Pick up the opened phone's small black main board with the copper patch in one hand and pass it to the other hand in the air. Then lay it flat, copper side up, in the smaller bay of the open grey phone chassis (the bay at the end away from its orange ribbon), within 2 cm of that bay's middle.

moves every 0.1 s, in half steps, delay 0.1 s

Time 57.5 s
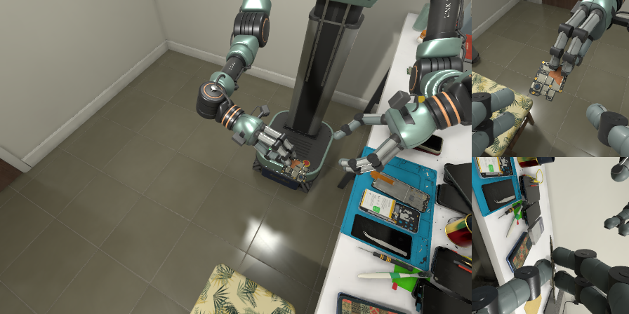C557 R528620328579526445519403483000t500494645i512510646m488510646e510600434 L555603322424565502510509599062t500541646i512461646m488461647e628606381

R524512554489476494500 L512534543500520496500
R514508535493484495500 L497524525501510498500
R507502520 L492514514
R503498510
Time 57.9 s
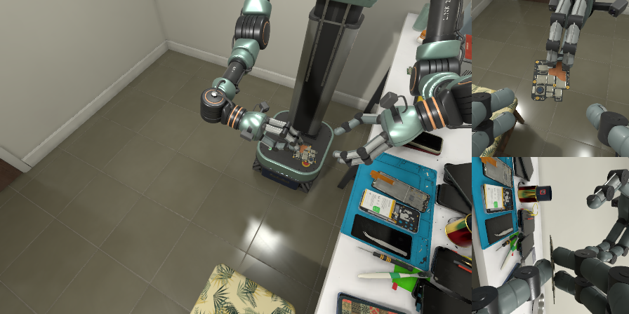C557 R533622338588518457517402493000t500494645i512510646m488510646e510604437 L557610330426566511522509597062t500541646i512461646m488461647e632610385

hold
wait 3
R499496504
hold
hold
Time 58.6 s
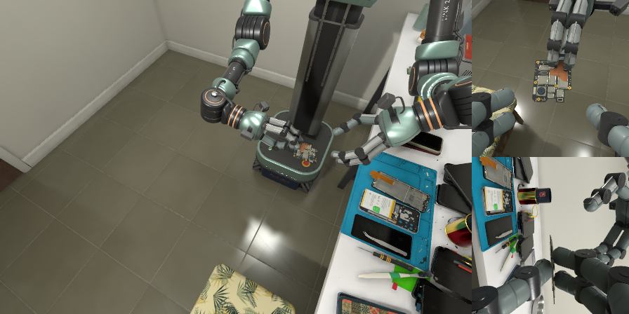C557 R533622338588518457517402493000t500494645i512510646m488510646e511604438 L556611330426566511522509597062t500541646i512461646m488461647e632611385

L485510507500502500500
L469522510
L455532511499502497500
L453534510
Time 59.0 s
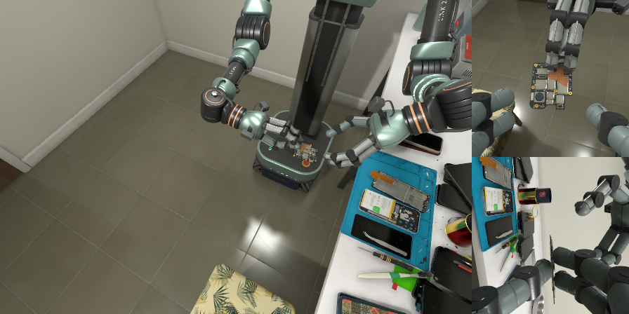C557 R533622338588518457517402493000t500494645i512510646m488510646e511604438 L552614331426566512523509597062t500541646i512461646m488461647e629612387

R499496504 L462530509
L474524507
L483516506
L489508507
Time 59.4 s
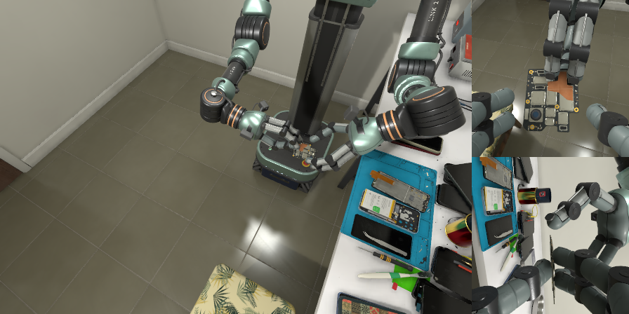C557 R533622338588518457517402493000t500494645i512510646m488510646e511604438 L544621332427567512524509597062t500541646i512461646m488461647e621614390

L495502502
hold
hold
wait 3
L502498505
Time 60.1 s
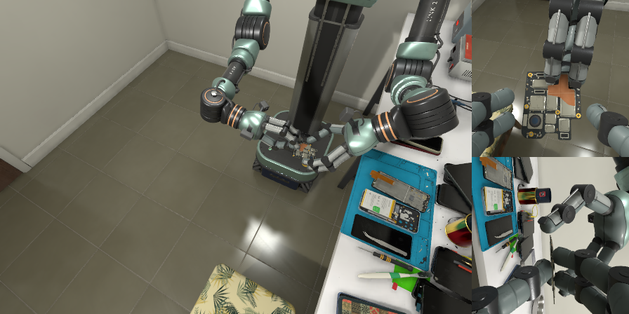C557 R533622338588518457517402493000t500494645i512510646m488510646e511604438 L543622332427567512524509597062t500541646i512461646m488461647e620614391

hold
hold
hold
L497496501
L498496499502498501500t500496500i500504500m500504500
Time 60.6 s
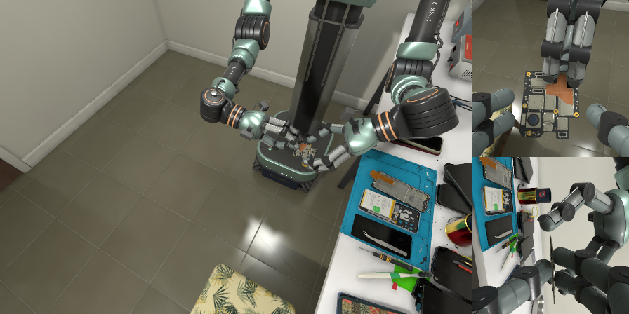C557 R533622338588518457517402493000t500494645i512510646m488510646e511604438 L543622333427567512524509597062t500541646i512461646m488461647e620614391

L497496501t500488500i500512500m500512500
Lt500488500m500512500
Lt500498500i500501500m500501500
L501498503t500497499i500500499m500502499
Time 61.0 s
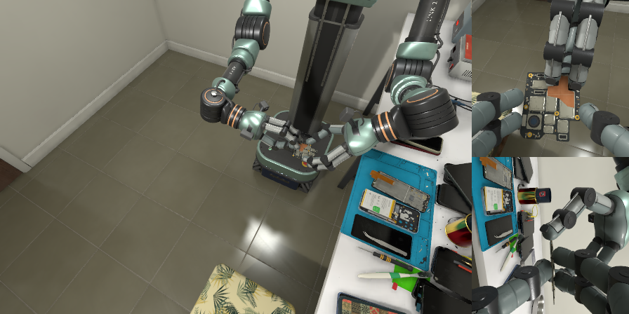C557 R533622338588518457517402493000t500494645i512510646m488510646e511604438 L543621332426567512523508597047t500533646i512470646m488468647e619614391

Lt500492497i500503499m500506498
Lt500488497i500507499m500509498
hold
Lt500488498i500507499m500512498
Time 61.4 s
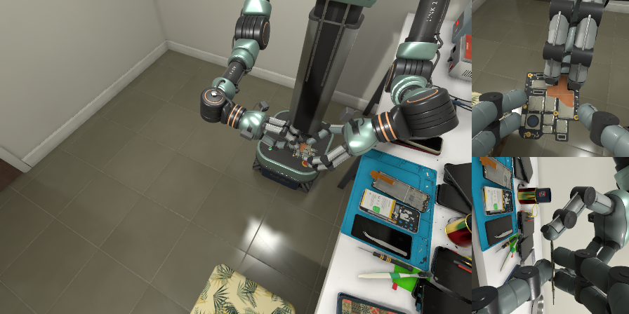C557 R533622338588518457517402493000t500494645i512510646m488509646e511604438 L543621332426567512523508597044t500532645i512473646m488468646e620614391

hold
Lt500488498
Rt500505498i500493497m500493497 Lm500513498
Rt500502499i500498499m500498499
Rt500499500i500501500m500501500
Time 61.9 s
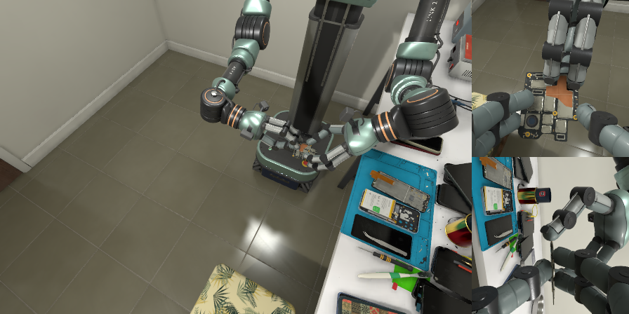C557 R533622338588518457517402493000t500494645i512510646m488509646e511604438 L543621333426567512523508597041t500531645i512478645m488467647e620614391

Rt500498500i500502500m500502500
Rt500497500i500503500m500503500
Rt500496500i500504500m500505500
Rt500489500i500509500m500509500
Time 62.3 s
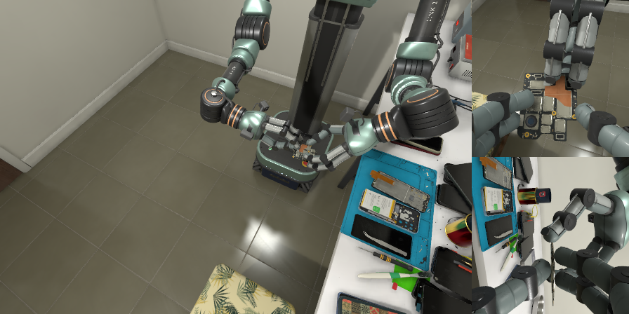C557 R533622338588518457517402493003t500492645i512512646m488511646e511604438 L543621332426567512523508597040t500530645i512478645m488466647e620614391

Ri500506500m500506500
Rt500492500
hold
R499498504
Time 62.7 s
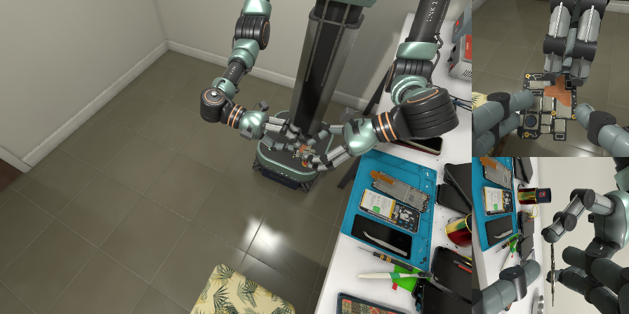C557 R533622338588518457517402493020t500482645i512519646m488518646e511604438 L543621332426567512523508597040t500530645i512478645m488466647e620614391

R488494510t500499500
R470492518
R446486529
R430482538
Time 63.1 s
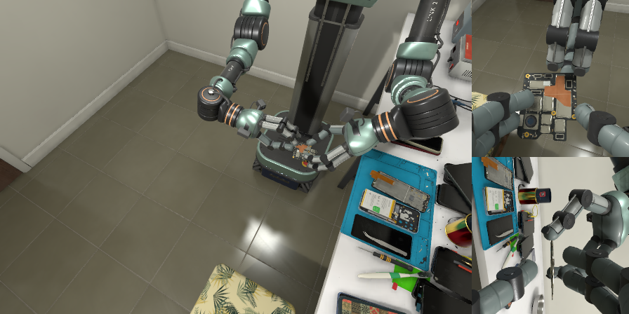C557 R530621340588518457517402493022t500480645i512519646m488518646e509605439 L543621332426567512523508597040t500530645i512478645m488466647e620614391

R433482537
R448488530
R472492517
R492494505
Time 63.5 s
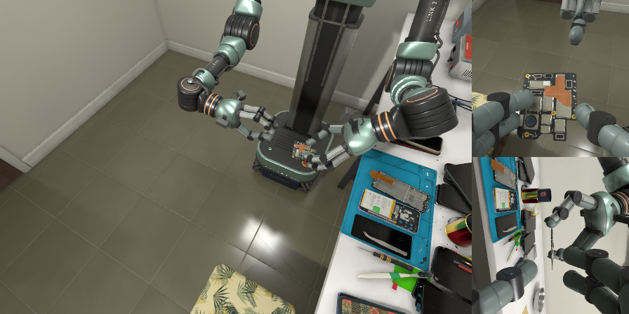C557 R517619346588518457517402493022t500480645i512519646m488518646e502606443 L543621332426567512523508597040t500530645i512478645m488466647e620614391

R502496501
hold
Lt500490498m500515497
hold
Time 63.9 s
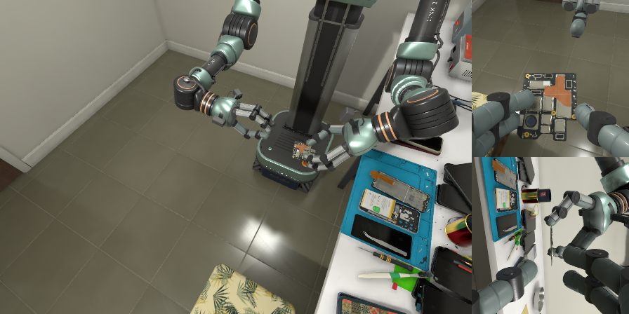C557 R516618347588518457517402493022t500480645i512519646m488518646e501606443 L543621332426567512523508597040t500530645i512478645m488466647e620614391

L509504499501496498500
L522516491502490494500
L540528485506480489500
L554538482508472486500
L563544481508470484500
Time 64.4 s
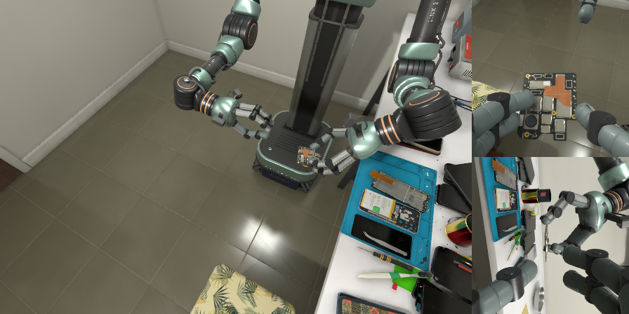C557 R515618347588518457517402493022t500480645i512519646m488518646e501606443 L548625330429570508516505599040t500530645i512478645m488466647e623615391

L567544481508468484500
L567542481506468485500
L568542483506468485500
L570540484506468485500
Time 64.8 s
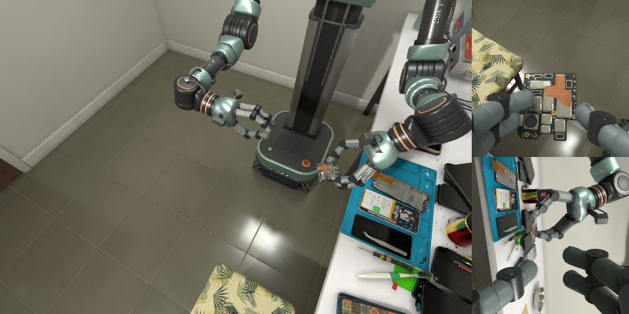C557 R516618347588518457517402493022t500480645i512519646m488518646e501606443 L562635325437577496493499600040t500530645i512478645m488466647e633617394

L571536486506468485500
L573536487504468484500
L575534488501468485500
L577532489501466485500
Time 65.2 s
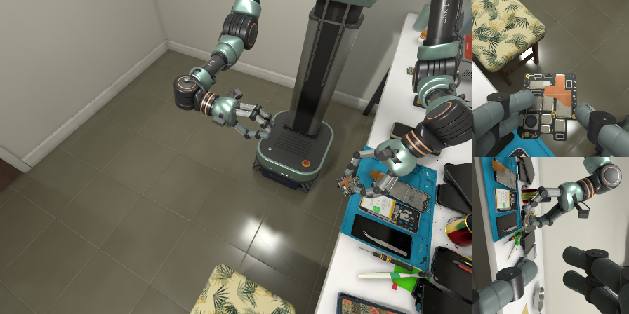C557 R516618347588518457517402493022t500480645i512519646m488518646e501606443 L577644321448584485469497595040t500530645i512478645m488466647e644618397

L578530491499466485500
L578528493499468487500
L582526493497466486500
L581524494494466487500
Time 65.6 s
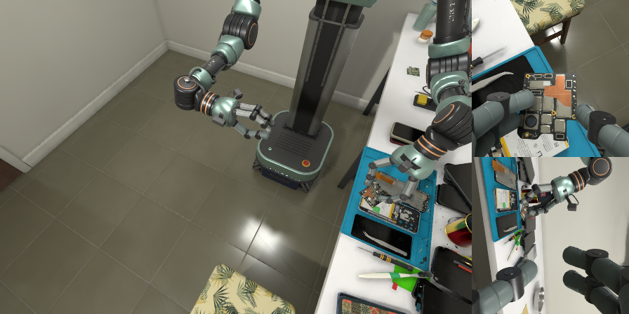C557 R516618347588518457517402493022t500480645i512519646m488518646e501606443 L595651319462589474446501584040t500530645i512478645m488466647e656617401

L582526497494466487500
L576526497493470489500
L563526498493476489500
L542524501495484492500
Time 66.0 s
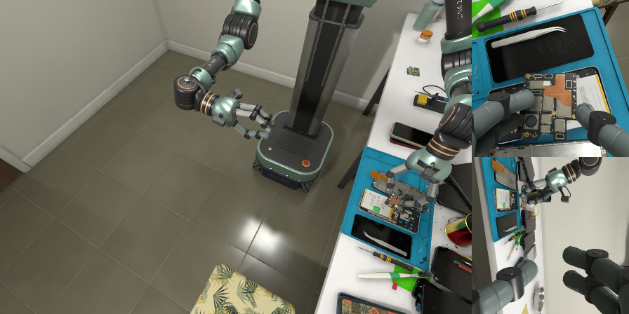C557 R516618347588518457517402493022t500480645i512519646m488518646e501606443 L613657317478590463427510568040t500530645i512478645m488466647e667614406

L525522503495490496500
L512516502
hold
hold
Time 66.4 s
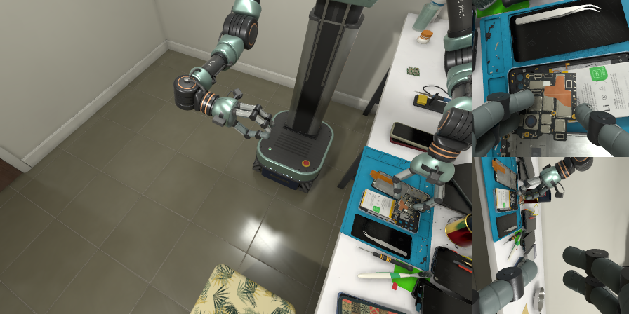C557 R516618347588518457517402493022t500480645i512519646m488518646e501606443 L620662316485590459422515561040t500530645i512478645m488466647e670614409

hold
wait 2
L497496501
hold
hold
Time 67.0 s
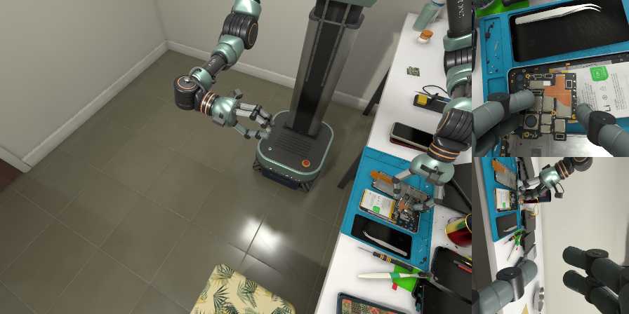C557 R516618347588518457517402493022t500480645i512519646m488518646e501606443 L619662316485590459423515561040t500530645i512478645m488466647e669614409

hold
L515500512
L532502523
L545504528
L551506530
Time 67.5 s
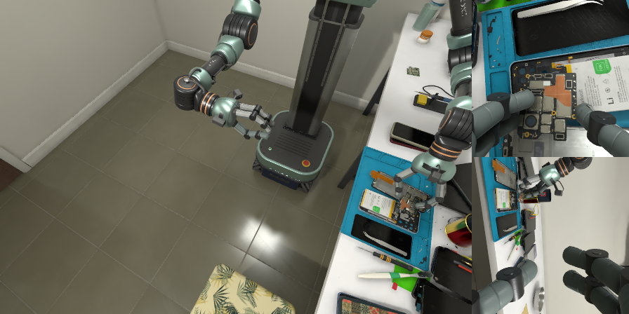C557 R516618347588518457517402493022t500480645i512519646m488518646e501606443 L622663318485590459423515561040t500530645i512478645m488466647e674612410

L551512530
L547520528
L534524524
L520526514
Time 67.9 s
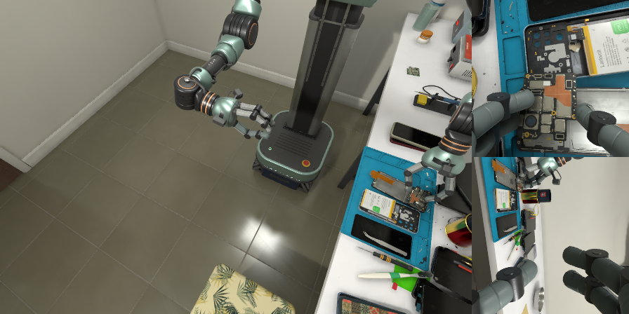C557 R516618347588518457517402493022t500480645i512519646m488518646e501606443 L633666324485590459423515562040t500530645i512478645m488466647e687602413

L510522508
L502518505
L500512504
L499504502498500499500
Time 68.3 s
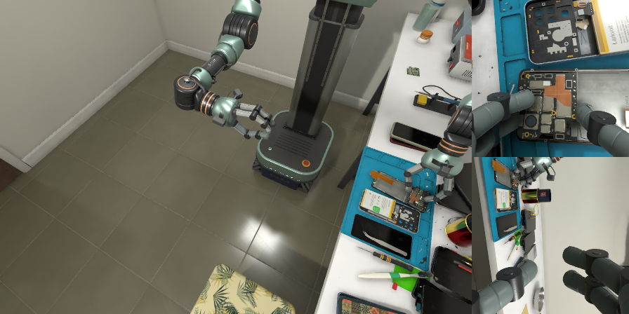C557 R516618347588518457517402493022t500480645i512519646m488518646e501606443 L636672326485590459423515561040t500530645i512478645m488466647e688602416

hold
L501502503
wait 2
L499500502
L499498502t500493499m500512498
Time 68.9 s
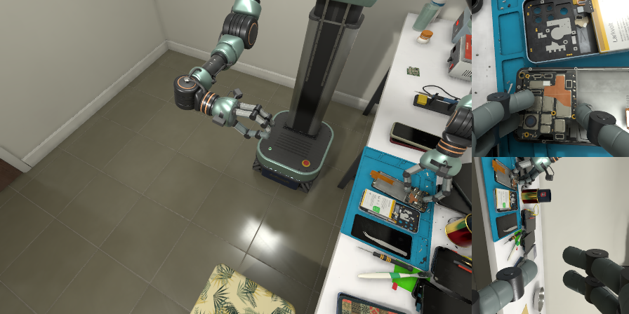C557 R516618347588518457517402493022t500480645i512519646m488518646e501606443 L636672326484590458423515561040t500530645i512478645m488466647e687603416

Lt500498499m500504499
Lt500501500i500499500m500499500
Lt500502500i500498500m500498500
L499498504t500504500i500496500m500497500
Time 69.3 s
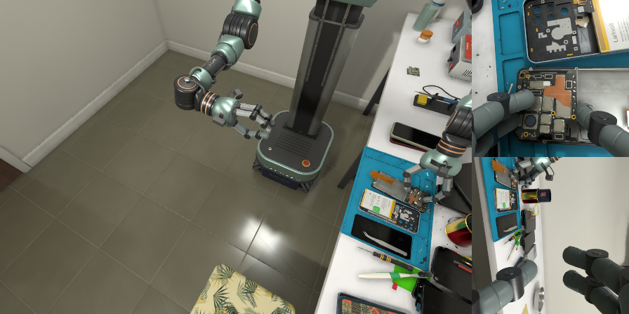C557 R516618347588518457517402493022t500480645i512519646m488518646e501606443 L636672326485590458423515561042t500530645i512478645m488464647e687603416

Lt500505500i500495500m500497500
Lt500511500i500486501m500492499
Lt500512500i500487501m500495499
Lt500512500i500489501m500499499
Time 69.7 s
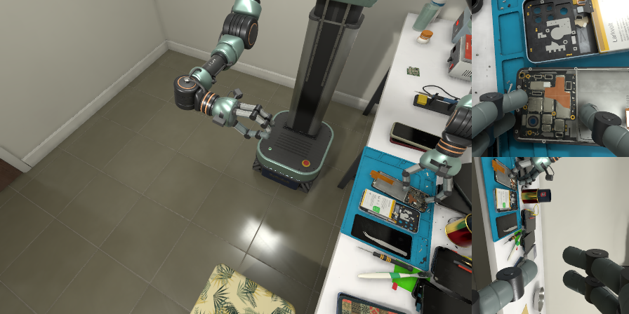C557 R516618347588518457517402493022t500480645i512519646m488518646e501606443 L636672326485590458423515561054t500535645i512470645m488459647e687603416

Lt500509500i500494501m500502500
L501498503t500507501
L499488502
L497476503i500499500
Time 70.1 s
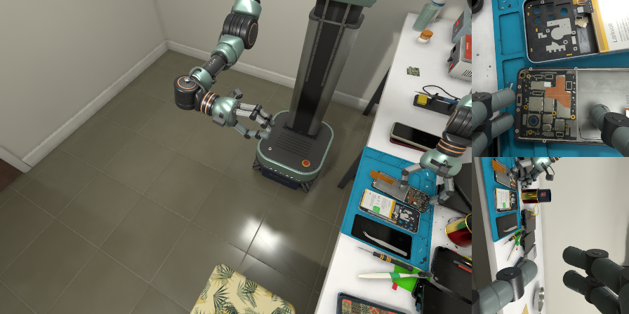C557 R516618347588518457517402493022t500480645i512519646m488518646e501606443 L636672326485590458422515561066t500544645i512461647m488460646e688602416

L494452504t500498500
L489434507t500495500
L484426509
L481428510t500496500
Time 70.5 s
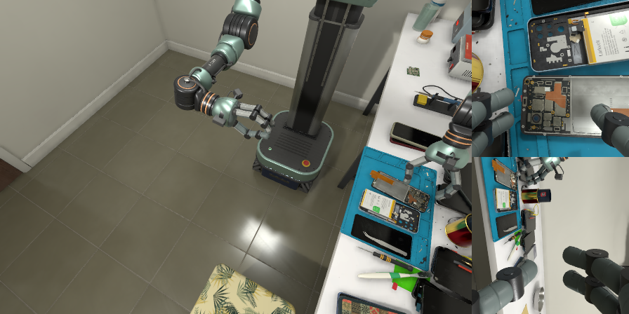C557 R516618347588518457517402493022t500480645i512519646m488518646e501606443 L634661327485589458423516561066t500543646i512461647m488460647e692595413

L483440511
L486454510
L491474507
L499490504
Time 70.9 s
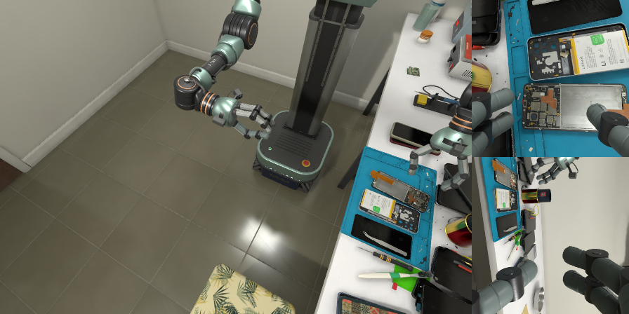C557 R516618347588518457517402493022t500480645i512519646m488518646e501606443 L631650328485589458423516561063t500541646i512461646m488460647e697583407

hold
hold
hold
hold
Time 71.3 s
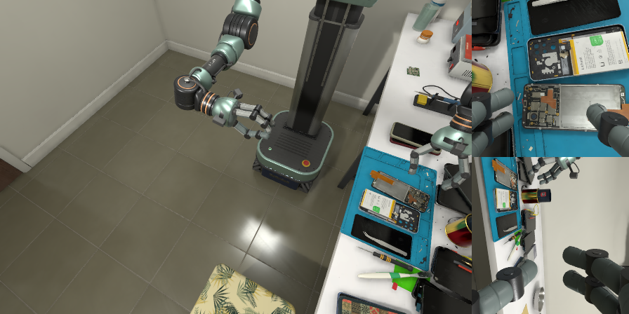C557 R516618347588518457517402493022t500480645i512519646m488518646e501606443 L631650328485590458423516561063t500541646i512461646m488460647e697582406

hold
hold
hold
hold
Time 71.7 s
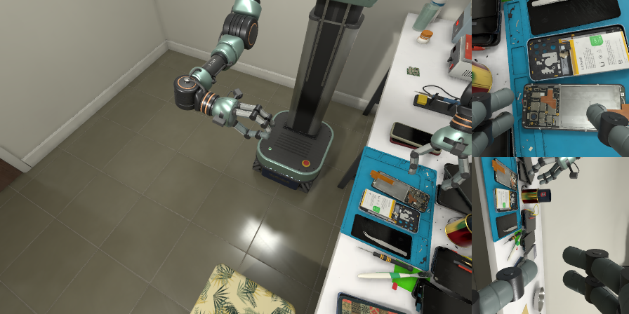C557 R516618347588518457517402493022t500480645i512519646m488518646e501606443 L631650328485590458423515561063t500541646i512461646m488460647e697582406

hold
hold
hold
hold
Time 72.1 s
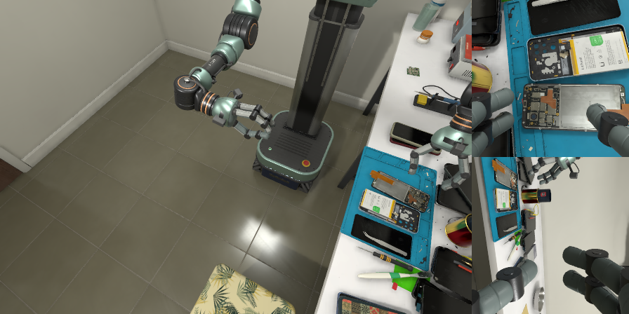C557 R516618347588518457517402493022t500480645i512519646m488518646e501606443 L631650328485590458423515561063t500541646i512461646m488460647e697582406

done
